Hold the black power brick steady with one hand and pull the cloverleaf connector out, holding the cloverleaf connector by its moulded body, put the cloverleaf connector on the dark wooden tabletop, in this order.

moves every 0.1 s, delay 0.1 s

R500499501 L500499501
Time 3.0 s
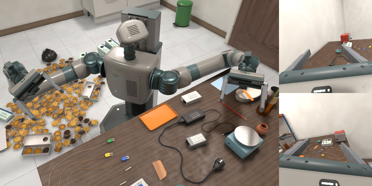C544 R418641380574507433436538434128e337705463 L598640379458507410410511543128e639681511

R500496501 L500496501
R500490501e500491500 L500490501e500491500
R500480501e500482500 L500480501e500482500
R500471501e500473499 L500471501e500473500
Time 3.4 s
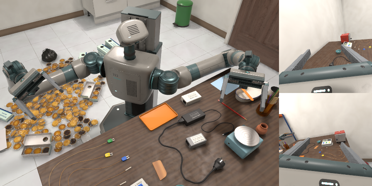C544 R418638380574507433436538434128e337703463 L598638379458507410410511543128e639678511

R500469502e500471498 L500469502e500471499
R500473501e500475499 L500473501e500474499
R500474501e500476499 L500474501e500476499
R500478501e500479500 L500478501e500479500
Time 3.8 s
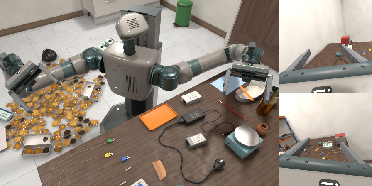C544 R418629380574507433436538434128e337693462 L598628379458507410410511543128e639669511

R500478502e500480500 L500478501e500479500
R500482502e500482502 L500482501e500481501
R499487501e500487503 L500487501e500486501
hold
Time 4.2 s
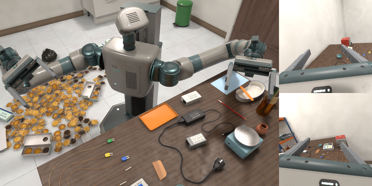C544 R418622381574507433436538434128e337687463 L598622379458507410410511543128e639662511

hold
R500499501
hold
hold
R510501503499498502497 L499502505501501499500
